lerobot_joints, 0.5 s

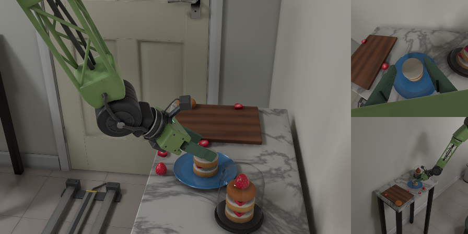R joints 0 34 122 27 -31 167, 897 -57 70, 76 -23 -60, -29 -96 0, 67. Torso joints 572. Base. Camera 361 -632 604, 54 68 -50, 78 -62 -1
{"j1.pos": 0.1, "j2.pos": 34.0, "j3.pos": 122.2, "j4.pos": 26.7, "j5.pos": -30.9, "j6.pos": 166.7, "grip.pos": 65, "t1.pos": 571.6, "forward.pos": 0.0, "left.pos": 0.0, "turn_left.pos": 0.0}

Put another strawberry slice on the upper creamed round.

{"j1.pos": -6.2, "j2.pos": 31.6, "j3.pos": 123.5, "j4.pos": 35.6, "j5.pos": -28.7, "j6.pos": 161.8, "grip.pos": 35, "t1.pos": 571.4, "forward.pos": 0.1, "left.pos": 0.0, "turn_left.pos": 0.0}
